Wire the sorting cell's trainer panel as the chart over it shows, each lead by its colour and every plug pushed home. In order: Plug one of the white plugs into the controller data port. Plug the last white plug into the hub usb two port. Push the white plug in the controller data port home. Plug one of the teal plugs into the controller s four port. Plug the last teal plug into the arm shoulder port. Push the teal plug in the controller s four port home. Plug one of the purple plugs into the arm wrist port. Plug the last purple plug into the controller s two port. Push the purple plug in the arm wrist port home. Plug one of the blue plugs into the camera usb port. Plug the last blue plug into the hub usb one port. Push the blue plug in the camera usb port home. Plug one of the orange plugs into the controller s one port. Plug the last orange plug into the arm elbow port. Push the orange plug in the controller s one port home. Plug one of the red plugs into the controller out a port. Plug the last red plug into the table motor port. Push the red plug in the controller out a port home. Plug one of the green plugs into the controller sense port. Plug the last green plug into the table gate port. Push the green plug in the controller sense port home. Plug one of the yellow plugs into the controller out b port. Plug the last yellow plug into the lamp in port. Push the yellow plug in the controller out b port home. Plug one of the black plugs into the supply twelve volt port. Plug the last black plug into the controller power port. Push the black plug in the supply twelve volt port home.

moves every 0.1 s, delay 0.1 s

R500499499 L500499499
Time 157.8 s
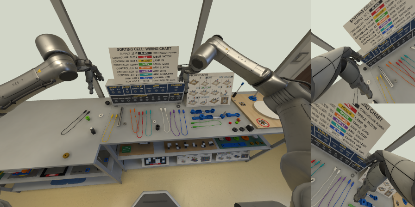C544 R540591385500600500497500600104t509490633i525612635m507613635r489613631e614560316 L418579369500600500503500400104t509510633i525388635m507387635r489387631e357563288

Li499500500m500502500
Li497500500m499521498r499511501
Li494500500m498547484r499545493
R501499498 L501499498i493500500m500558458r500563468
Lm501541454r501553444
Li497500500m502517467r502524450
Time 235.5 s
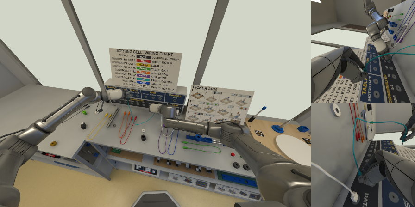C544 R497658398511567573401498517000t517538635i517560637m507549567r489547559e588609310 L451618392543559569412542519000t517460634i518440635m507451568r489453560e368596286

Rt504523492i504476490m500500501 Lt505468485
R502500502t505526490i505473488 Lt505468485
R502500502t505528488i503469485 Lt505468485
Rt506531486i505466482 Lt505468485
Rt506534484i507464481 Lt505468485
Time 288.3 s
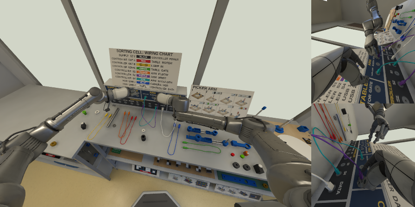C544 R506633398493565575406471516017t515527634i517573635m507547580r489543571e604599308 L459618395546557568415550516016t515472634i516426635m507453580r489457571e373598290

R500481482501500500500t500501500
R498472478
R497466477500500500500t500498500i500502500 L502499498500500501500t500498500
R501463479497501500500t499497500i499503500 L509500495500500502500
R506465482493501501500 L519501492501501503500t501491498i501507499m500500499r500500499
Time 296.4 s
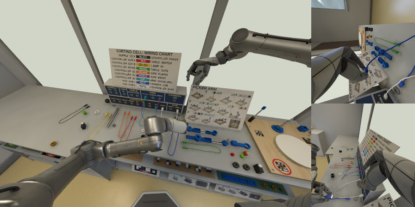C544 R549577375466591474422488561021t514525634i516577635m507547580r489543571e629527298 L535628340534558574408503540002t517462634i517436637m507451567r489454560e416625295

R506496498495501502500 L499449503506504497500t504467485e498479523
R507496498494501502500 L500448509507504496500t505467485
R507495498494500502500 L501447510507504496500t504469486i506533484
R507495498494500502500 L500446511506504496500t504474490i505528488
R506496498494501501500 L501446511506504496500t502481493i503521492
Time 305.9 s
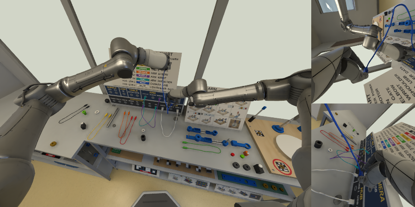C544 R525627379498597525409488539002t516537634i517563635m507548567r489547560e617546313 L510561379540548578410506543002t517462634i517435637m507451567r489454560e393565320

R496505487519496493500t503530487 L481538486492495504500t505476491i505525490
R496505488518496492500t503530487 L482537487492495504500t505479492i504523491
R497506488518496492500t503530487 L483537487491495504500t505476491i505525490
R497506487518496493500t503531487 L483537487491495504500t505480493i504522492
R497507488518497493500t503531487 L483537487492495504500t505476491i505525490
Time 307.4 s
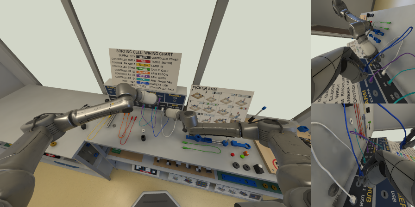C544 R526656385512566574402495521002t516537634i517563635m507548567r489547560e615594302 L495618375520572566403502526002t517461634i517435636m507451567r489454560e386591307

R503508514t503531486 Lt504484495i502519494
R502505508t503531486 Lt504484495
R501502503t503531486 Lt504484494
R500500500t503531486 Lt504483494
Rt503531486 Lt505483494
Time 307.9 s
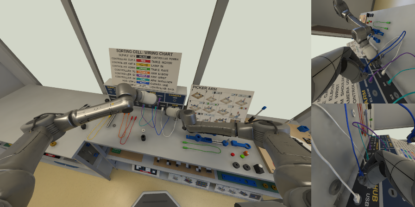C544 R527659389512566574402494521002t516537634i517563635m507548567r489547560e613596302 L495618376520572567403502526002t517462634i517435637m507451567r489454560e386591307

Rt503531487 Lt504483494i503519493
Rt503531487 Lt504483494
Rt503531486 Lt504483494
R500499500t503531486 L500498499t505483494
Rt503531486 L501498499t505483494
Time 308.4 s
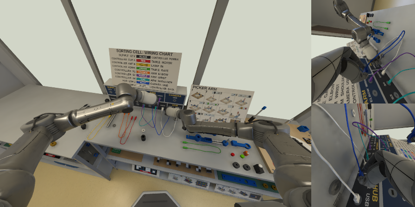C544 R527659390512566574402494521002t516537634i517562635m507548567r489547560e613596302 L495618376520572567403502526002t517462634i517435637m507451567r489454560e386591307

Rt503531486 Lt505483494
Rt503531486 L500499499t505483494
Rt503531487 Lt505483494
Rt503531487 Lt505483494
Rt503531487 Lt505483494
R501499501t503531486 Lt505483494
R503499504500500498500t503531486 Lt505483494
R503499506t503531486 Lt505483494
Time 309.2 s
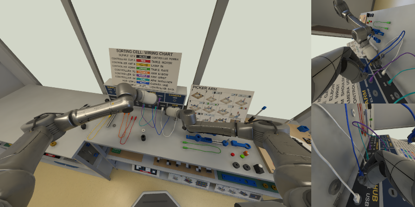C544 R528659390512566574402495521002t516537634i517562635m507548567r489547560e613595303 L495618376520572567403502526002t517462634i517436637m507451567r489454560e386591307

R502499506t503531486 Lt505483494
R501499506t503531486 Lt505483494
R502498505t503531487 Lt505483494
R502498505t503530487i506468484 Lt505483494
R503499507t503530487 Lt505483494
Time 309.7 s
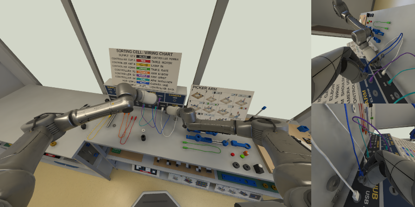C544 R529659393513566574402496521002t516537634i517563635m507548567r489547560e612594304 L495617376520572567403502526002t517462634i517436637m507451567r489454560e387591308

R503499507t503530487 Lt505483494
Rt503530487 Lt505483494
Rt503530487 Lt505483494
Rt503530487 Lt505483494
Rt503530487 Lt505483494
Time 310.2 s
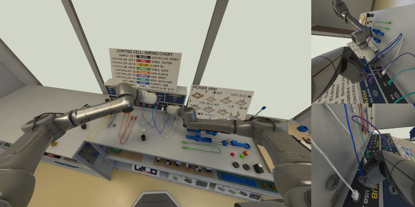C544 R529659394513567574402496521002t516537634i518562635m507548567r489547560e612594305 L495618376520572567403502526002t517462634i517436637m507451567r489454560e387591308

Rt503530487 Lt505483494
Rt503530487 Lt505483494
R503499505501498500500t503530487 Lt505483494
R504500505501493499500t503530487 Lt505483494
R505500506501490499500t503530487 Lt505483494
R504500507501492500500t503530487 Lt505483494
R503500506501494500500t503530487 Lt505483494
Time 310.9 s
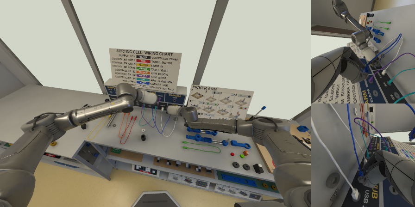C544 R529659395506566575401496511002t516537634i518562635m507548567r489547560e613594304 L495618376520572567403502526002t517462634i517436637m507451567r489454560e387591308

R503498505501495500500t503530487 Lt505483494
R503498506500496500500t503530487 Lt505483494
R503498506500496500500t503530487 Lt505483494
R502499507t503530487 Lt505483494
R502499507501501500500t503529487 Lt505483494
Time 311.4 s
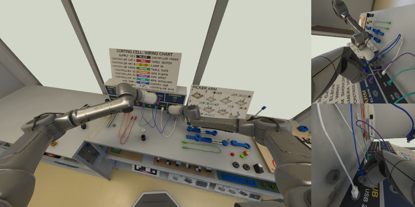C544 R530659395500566575400496504002t517538633i517563636m507548567r489547560e614593304 L495617376520572567403502526002t517462634i517436637m507451567r489454560e387591308

R501498507501505500500t503530487 Lt505483494
R499498505501507499500t503529487 Lt505483494
R499499503500506499500t501518494i503479492 Lt505483494
Rt500503499i500496499 Lt505483494
R501498503501501500500t500499500i501500500 Lt505483494
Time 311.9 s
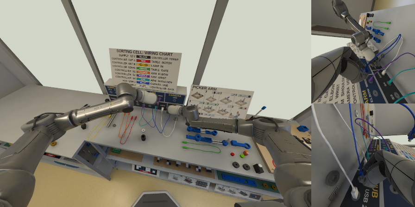C544 R529659395505566575401496510002t517538633i517563636m507548567r489547560e613593305 L495618376520572567403502526002t517462634i517436637m507451567r489454560e387591308

Ri500501500 Lt505483494
Lt505483494
Rt500499500i500500499 Lt505483494
Rt499496500i500503499 Lt505483494
Rt498490500i499508499m500500502r500498504 Lt505483494
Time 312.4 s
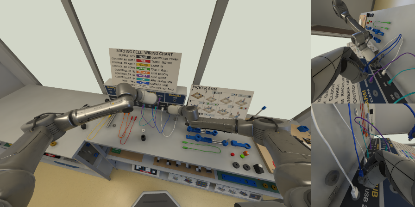C544 R529659395506566575401496511005t516537633i517567635m507548567r489547560e613594304 L495618376520572567403502526002t517462634i517436637m507451567r489454560e386591308

Rt497485501i499511499m500499507r500499505 Lt505483494
Rt497484501i499507500r500499506 Lt505483494
Rt497484502m499500507r500499506 Lt505483494
Rt497485502m499500506 Lt505483494
R501499501500502500500m500500505r500498504 Lt505483494
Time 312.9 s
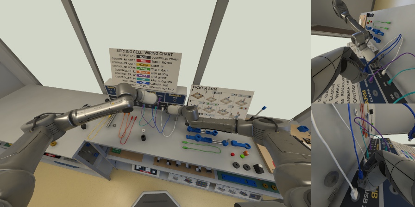C544 R529659395506566575401496511018t515528633i516577635m507547575r489545568e613594304 L495618376520572567403502526002t516462634i517436637m507451567r489454560e387591308

R500499499500507500500t498487502 Lt505483494
R499500498500510500500i500499500m500500502 Lt505483494
Lt505483494
R499499498t500500501 Lt505483494
Rt501509500 Lt505483494
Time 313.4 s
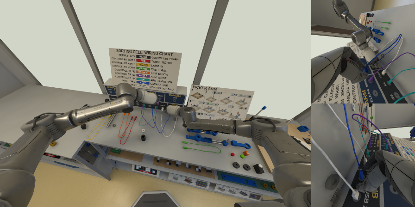C544 R529659394513566574402496521031t513515635i516576635m507547580r489543571e612595304 L495618376520572567403502526002t516462634i517436637m507451567r489454560e386591307

Rt502510499 Lt505483494
Rt501508499 Lt505483494
R499498498 Lt505483494
R498494495 Lt505483494
R498489491t500501500 L500499499t505483494
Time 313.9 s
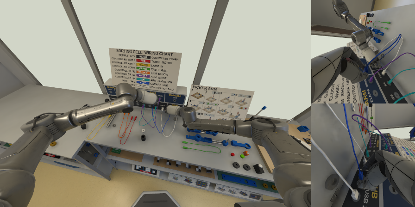C544 R529658394513566574402496521020t514525634i516576635m507547580r489543571e613594304 L495618376520572567403502526002t516462634i517436637m507451567r489454560e386591307

R500482485500501501500 L502499499t505483494
R505475480e515481497 L506500499t505483494
R514469477e523474493 L511501499t505483494
R523465477e529468488 L516503499t505483494
R531463476500500501500e532466482 L521504500t505483494
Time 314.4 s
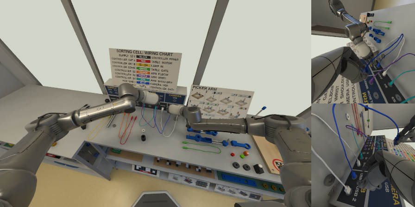C544 R532647385513566574403495522020t514526634i516576635m507547580r489543571e619587302 L498618376520572566403502526002t516462634i517436637m507451567r489454560e389592308

R535461477e533461478 L523503500t505483494
R537460477 L524503500t505483494
R536461478 L527505500t505483494
R534462478 L533506500t506483494
R532465480 L539508501t505482494i503520493
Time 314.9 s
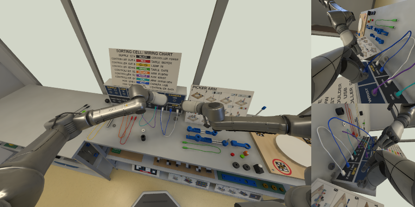C544 R551625373512566574403494522020t514526634i516576635m507547580r489543571e639563286 L513622377520572566403502526002t516462634i517436637m507451567r489454560e403597313

R529468482 L543509504t506478492i504523491
R523474485 L540511507t506475490i505527489
R515482490 L530512511t507471488i506530487
R508490494 L517513516t507469486i506533485
L508513519t507466484i507535483
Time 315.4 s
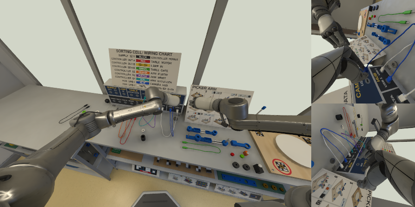C544 R562614366512566574403494522020t514526634i516576635m507547580r489543571e644551275 L530628382519572566403502526002t517461634i517436637m507451567r489454560e420600318

R499498499 L503513518
L501509513i507536482
L501504508
Lt507468485i507534483
Lt506476490i505527489
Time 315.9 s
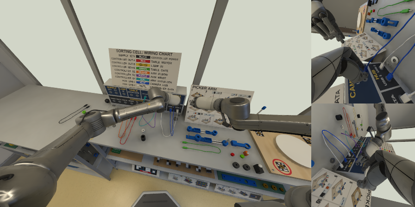C544 R562614366512566574403494522020t514526634i516576635m507547580r489543571e645551274 L532632388520572566403502526001t517461634i517436637m507451567r489454560e424599319

L498499499t505484495i503518494
Lt505484495
Lt505484494
Lt506483494
Lt506483494
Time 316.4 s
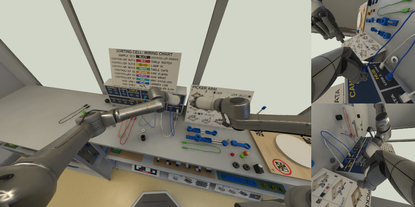C544 R562614366512566574403494522020t514526634i516576635m507547580r489543571e645551274 L532633389520572567403502526002t517462634i517435637m507451567r489454560e424599319

L498499500t506483494
L497501504500501500500t506483494
L497501508t506483494
L498500508t506483494
L499499505t506483494
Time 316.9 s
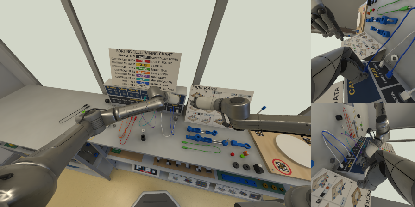C544 R562614366512566574403494522020t514526634i516576635m507547580r489543571e645551274 L532633391520572566404502527002t517462634i517435637m507451567r489454560e424598320

L500499504t506483494
L500500504t506480493i504522492
L499500505t506477492i504526490
Lt506474490i505529488
Lt507471488i501533484
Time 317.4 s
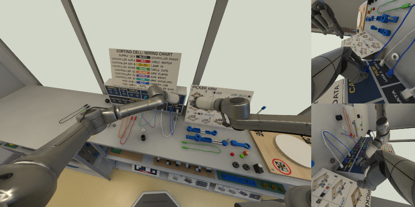C544 R562614366512566574403494522020t514526634i516576635m507547580r489543571e645551275 L532633394520572566404502527000t517461634i528438637m507451567r489454560e425596321

Lt508468485i496535480
L499499503t509466484i503536481
Lt509466484i506534483
Lt509465483
L498499501t509465483
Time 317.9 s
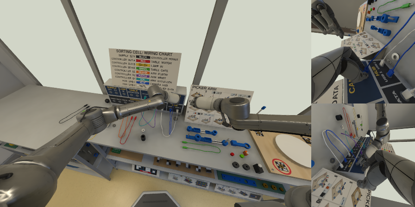C544 R562614366512566574403494522020t514526634i516576635m507547580r489543571e645551275 L532633393520572566404502527002t517462634i517436636m507451567r489454560e425596321

L498499499t509466483
L498499496t509466484
L497499493t509466484
L497498491t509469486i506531486
L497498491t509466483i507534483
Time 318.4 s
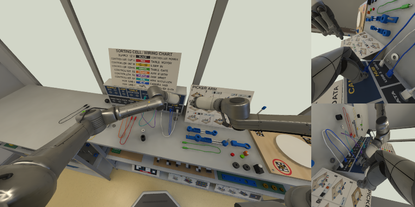C544 R562614366512566574403494522020t514526634i516576635m507547580r489543571e644551274 L531633391520572566404502527002t517462634i517436636m507451567r489454560e424597320

L498498493t509471487i506529487
Lt508479492i504521492
Lt508483494i503517494
L500500499t508483494
Lt508483494i502519493
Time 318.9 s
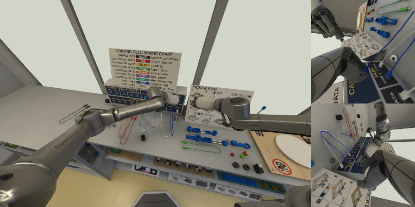C544 R562614366512566574403494522020t514526634i516576635m507547580r489543571e645551274 L531633390520572566404502527002t517461634i517435637m507451567r489454560e423598319

Lt508483494
Lt508483495i503519494
L499499499499500500500t508483495
L500498503495500501500t508483494
L500497507490500502500t508483494
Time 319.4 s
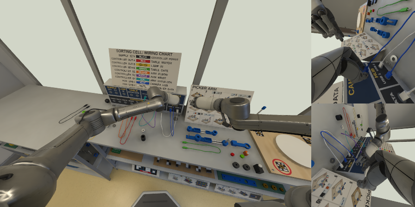C544 R562614366512566574403494522020t514526634i516576635m507547580r489543571e645551274 L531633390520574564404502527002t517461634i517435637m507451567r489454560e424596320

L501497508491500501500t508482493i503521492
L501498506t508479492i504524491
L500498504t508479492i504523491
L499498504t508479492i504524491
L499499505t509475490i505527489
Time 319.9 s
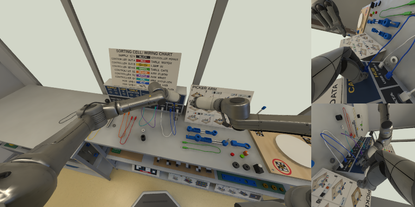C544 R562614366512566574403494522020t514526634i516576635m507547580r489543571e645551275 L532633393519579558404504527002t517461634i517435637m507451567r489454560e427591324

L499500506t509472488i506530487
Lt509470487i507533485
R499499500 L498500504t509467484i507536482
Lt509467484
Lt509467484
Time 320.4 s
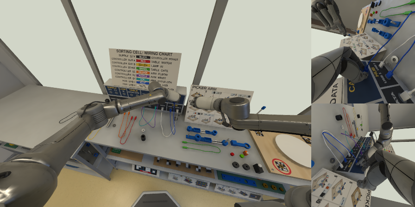C544 R562614367512566574403494522020t514526634i516576635m507547580r489543571e645551275 L532633394519579558404504527001t517460634i517435637m507451567r489454560e427590324

Lt509468485i507536482
Lt509468485
Lt509468485
Lt509468485
L497500503t509468485
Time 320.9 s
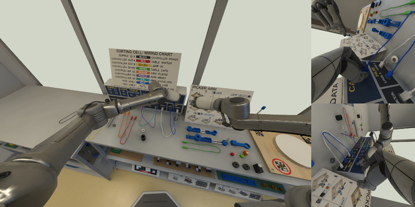C544 R562614367512566574403494522020t514526634i516576635m507547580r489543571e645551275 L532633394519579558404504527001t517460634i517435637m507451567r489454560e427590324

Lt509468485
L499499503t509468485
Lt509468485
L500500503t509468485
L500501503t509468485
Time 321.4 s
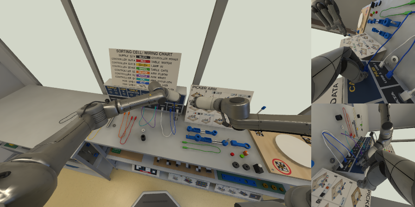C544 R562614366512566574403494522020t514526634i516576635m507547580r489543571e645551275 L532633394519579558404504527001t517460634i517435637m507451567r489454560e427590324

L499502503t509468485
L498501504t509468485
Lt509468485
L498500505t509468485
Lt509468485
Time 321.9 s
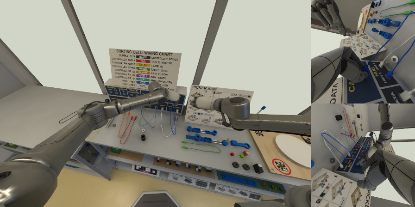C544 R562614367512566574403494522020t514526634i516576635m507547580r489543571e645551275 L532633394519579558404504527001t517460634i517435637m507451567r489454560e428590324

Lt509468485
Lt509468485
Lt509468485
Lt509468485
L499500505t509468485
L499500506t509468485
Lt509468485
L498500503t509468485
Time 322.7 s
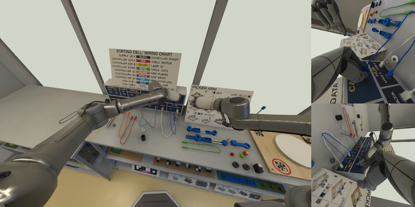C544 R562614367512566574403494522020t514526634i516576635m507547580r489543571e645551275 L533633395519579558404504527001t517460634i517435637m507451567r489454560e428590325

L498499500t508470486i507535483
L498500500t504485495i503518494
Lt500500499i500501500
Lt500501500i500499500
hold
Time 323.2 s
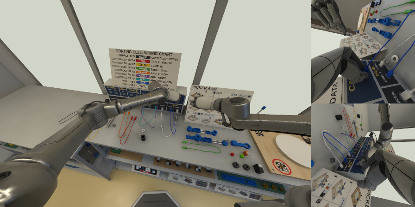C544 R562614366512566574403494522020t514526634i516576635m507547580r489543571e645551275 L532633395519579558404504527003t517462634i517434637m507451567r489454560e427590324

Lt500501500i500500499
L499499499t500501500i500500499
Lt499505500i499496499m500500501r500501501
Lt499508501i499496499m500501505r500502505
Lt498509501i499498499r500501506
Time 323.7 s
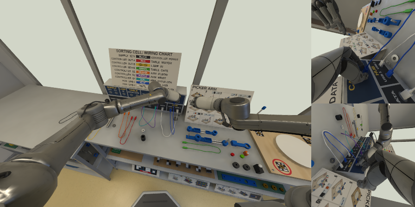C544 R562614366512566574403494522020t514526634i516576635m507547580r489543571e645551274 L532633395519579558404504526005t516463633i516431636m507451567r489454560e427590324

Lt498508501i500501500m500501508r500501506
L499500497501499500500t499507501m500500505r500501506
L499502493502497500500m499500507r500501506
L499502492503497500500t501496500i501504499r500501504
L499500494i501507500
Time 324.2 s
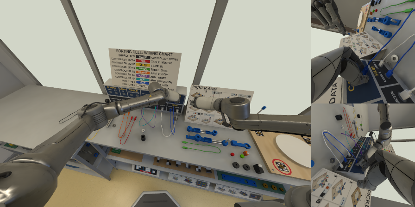C544 R562614366512566574403494522020t514526634i516576635m507547580r489543571e645551274 L532634393517578560403503524015t515472635i516430636m507453578r489456571e427593322

Lt501493500
Lt501495500i500506500m500500501
Lt501496500i500500499
Lt501495500
Lt501492498i502512497m500500499r500500499
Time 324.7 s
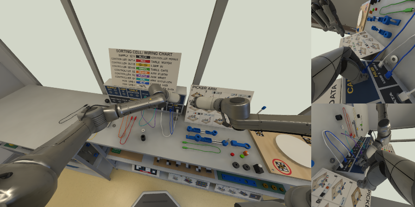C544 R562614366512566574403494522020t514526634i516576635m507547580r489543571e645551274 L532634393517578561403503523004t516464635i517435636m506453580r489457571e426594322

Lt502481493i504525491m500500496r500500497
Lt503471486i507536483
Lt503469485i507536482m500500497r500500497
L498499500500501500500t503468485m500500497r500500497
L498499503500503500500t504468486m500500497r500500497
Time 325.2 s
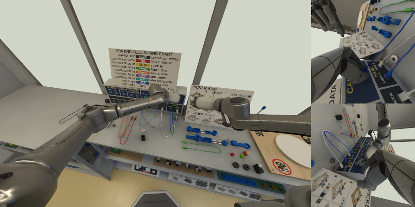C544 R562614366512566574403494522020t514526634i516576635m507547580r489543571e644551274 L532634393517578561403503524002t516463634i517437636m507453576r489457568e426594322

L498499504500506500500t503468486m500500497r500500497
L498499506500508500500t503468486m500500497r500499497
L498499508500507499500t503468486m500500497r500499497
L498499508501505499500t503469486m500500497r500499497
L498499508501504500500t503469486m500500497
